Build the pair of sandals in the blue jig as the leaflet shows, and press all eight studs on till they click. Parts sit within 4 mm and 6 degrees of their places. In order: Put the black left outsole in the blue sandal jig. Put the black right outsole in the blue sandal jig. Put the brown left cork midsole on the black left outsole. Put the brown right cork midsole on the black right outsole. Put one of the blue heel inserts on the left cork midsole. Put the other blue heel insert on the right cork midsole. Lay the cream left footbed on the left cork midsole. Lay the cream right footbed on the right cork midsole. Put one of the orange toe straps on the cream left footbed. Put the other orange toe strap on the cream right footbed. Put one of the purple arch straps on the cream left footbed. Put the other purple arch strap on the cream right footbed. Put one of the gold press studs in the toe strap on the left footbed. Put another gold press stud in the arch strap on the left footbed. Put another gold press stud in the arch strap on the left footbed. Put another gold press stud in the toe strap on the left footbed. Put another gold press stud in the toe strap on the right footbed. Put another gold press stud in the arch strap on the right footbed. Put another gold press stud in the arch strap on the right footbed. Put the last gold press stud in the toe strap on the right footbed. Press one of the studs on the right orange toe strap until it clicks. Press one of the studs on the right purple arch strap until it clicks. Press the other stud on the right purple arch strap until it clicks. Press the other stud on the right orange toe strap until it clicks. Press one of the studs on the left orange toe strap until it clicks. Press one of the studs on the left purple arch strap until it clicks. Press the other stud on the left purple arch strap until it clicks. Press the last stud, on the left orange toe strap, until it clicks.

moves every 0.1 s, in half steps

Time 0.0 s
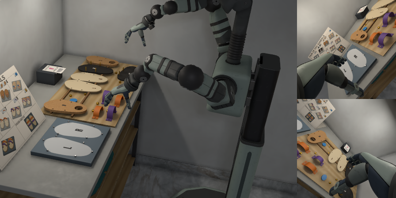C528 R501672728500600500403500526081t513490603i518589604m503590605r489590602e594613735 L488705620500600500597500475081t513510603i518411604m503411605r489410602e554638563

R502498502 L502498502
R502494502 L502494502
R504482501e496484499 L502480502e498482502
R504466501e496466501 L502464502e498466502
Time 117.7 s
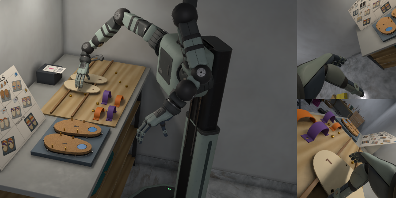C528 R436744742507600495476497403081t513477596i518602596m503603597r489603594e483648754 L523682531500600500594500533081t513510603i518411604m503410605r489410602e543589583

R501524498
R503524499
R503522499
R503518499
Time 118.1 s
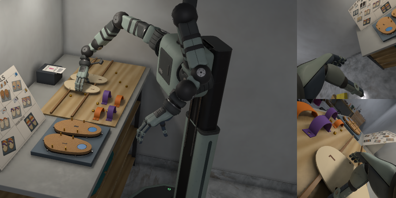C528 R435750742506600496477497403081t513477596i518602596m503603597r489603594e481652754 L523682531500600500594500533081t513510603i518411604m503410605r489410602e543589583

R503512499
hold
R503500499
hold
hold
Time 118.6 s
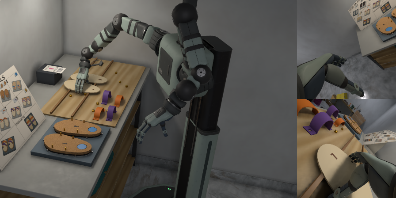C528 R435752742506600496477498403081t513476596i518602596m503603597r489603594e481654754 L523682531500600500594500533081t513510603i518411604m503410605r489410602e543589583

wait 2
R503496497
hold
R503496497
hold
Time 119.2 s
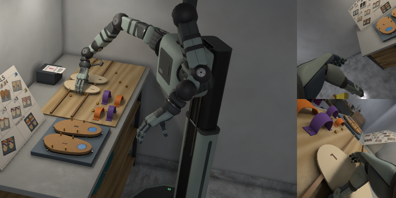C528 R435752742506600496477497403081t513476596i518602596m503603597r489603594e481654754 L523682531500600500594500533081t513510603i518411604m503410605r489410602e543589583

hold
Rt500502501i500499501m500499501r500498501
Rt500505503i500496503m500495503r500495503
hold
Ri500495503m500495503r500496503
Rt500498498i500495503m500500501r500501500
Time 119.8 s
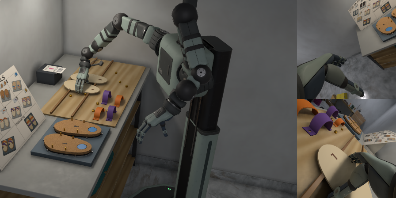C528 R435752742506600496477497403081t513479597i518598599m503599600r489599597e481654754 L523682531500600500594500533081t513510603i518411604m503410605r489410602e543589583

Rt500500499i500499501r500500501
Rt500505502i500498501m500499500r500498501
Rt500511505i500496501m500497500r500497501
Rt500509504i500494502r500496501
Rt500510504i500492503m500496501
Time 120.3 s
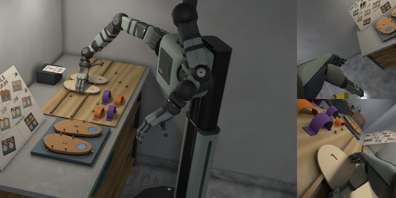C528 R435752742506600496477498403081t513481598i518597599m503598600r489597598e481654754 L523682531500600500594500533081t513510603i518411604m503410605r489410602e543589583

Rt500509504m500496502r500498501
hold
R503494499
R503492499t499509503
R503488499
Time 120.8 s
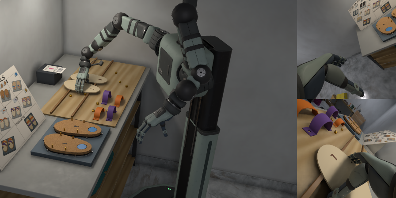C528 R435751742506600496477498403081t513481599i518596600m503597601r489597598e481653754 L523682531500600500594500533081t513510603i518411604m503410605r489410602e543589583

R503486499
R503480497
R503464488t499507503i499493503r500497501
R504450474
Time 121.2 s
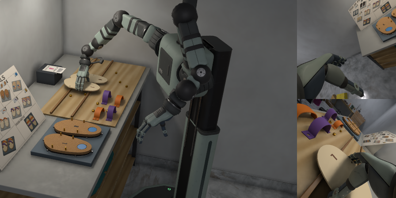C528 R435747741506600496477497403081t513482599i518596600m503597601r489597598e482649754 L523682531500600500594500533081t513510603i518411604m503410605r489410602e543589583

R505448439e503440488
R506452405500498500500
R507456385
R509464376500498500500
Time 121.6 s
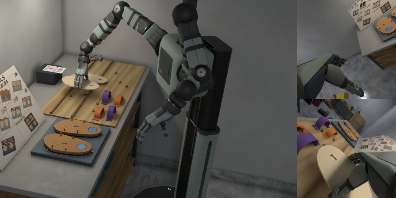C528 R436737723506600496477497403081t513481599i517596600m503597601r489597598e481635749 L523682531500600500594500533081t513510603i518411604m503410605r489410602e543589583

R509470376500496500500
R509472376
R508474374
R509478374500498500500
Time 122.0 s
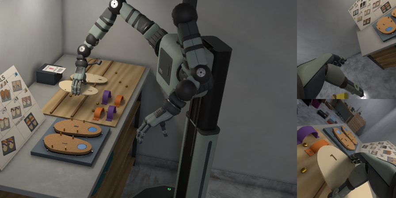C528 R437731696507600496479498402081t513481599i517596600m503597601r489597598e476628738 L523682531500600500594500533081t513510603i518411604m503410605r489410602e543589583

R509480374500496500500
R507480374e473492439
R507484374
R507484374499498502500t499507502r501498501
